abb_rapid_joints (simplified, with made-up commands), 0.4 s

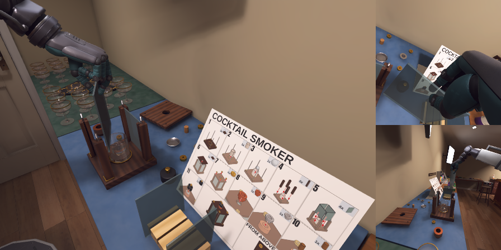R joints 48 113 133 9 -76 -14, 527 -474 1243, 0 -1 -100, 83 -56 1, 0, tips 15 40 121, 24 53 121, 6 52 122, -8 28 65, -17 31 57. Torso joints 706. Base. Camera 286 -938 1457, 64 52 -56, 61 -79 -2
MoveAbsJ [48.2,112.6,133.4,8.6,-76.3,-13.9], v10, fine, tool0;
g_MoveTo 0.0;
Set_thumb [14.5,39.6,121.2];
Set_index [23.6,53.4,120.8];
Set_middle [5.7,52.4,122.3];
Set_ring [-7.9,28.3,64.8];
Set_little [-16.9,30.9,56.8];
Set_torso [706.1];
Set_base [0.0,0.0,0.0];

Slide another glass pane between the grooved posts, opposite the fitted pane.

MoveAbsJ [44.9,114.9,106.0,16.9,-81.5,-26.2], v300, fine, tool0;
g_MoveTo 0.3;
Set_thumb [18.1,66.5,107.3];
Set_index [21.1,42.8,116.9];
Set_middle [4.5,38.6,114.1];
Set_ring [-8.0,28.3,63.3];
Set_little [-16.3,31.0,57.6];
Set_base [-0.1,0.2,0.0];
